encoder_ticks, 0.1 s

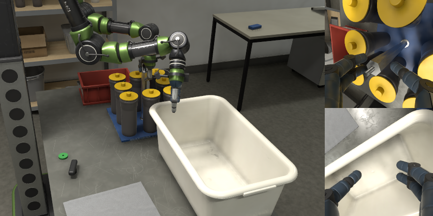R joints 25 14 90 -41 -101 -99, 478 -481 333, -1 1 -100, 43 90 0, 61, tips 0 -39 145, 12 39 147, -12 38 146. L joints -40 24 67 8 -84 132, 488 -69 275, -2 50 -87, 4 -87 -50, 40, tips 0 29 145, 12 -28 146, -12 -28 147. Torso joints 844. Base. Camera -24 -1627 1038, 32 80 -50, 94 -35 4
2328,2209,3072,1583,894,922,61,0,-39,145,12,39,147,-12,38,146,1597,2320,2808,2134,1096,3550,40,0,29,145,12,-28,146,-12,-28,147,844,0,0,2048

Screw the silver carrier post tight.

2328,2208,3073,1583,894,922,61,0,-39,145,12,39,147,-12,39,146,1594,2316,2815,2138,1088,3518,22,0,22,145,12,-22,146,-12,-21,147,844,0,0,2048
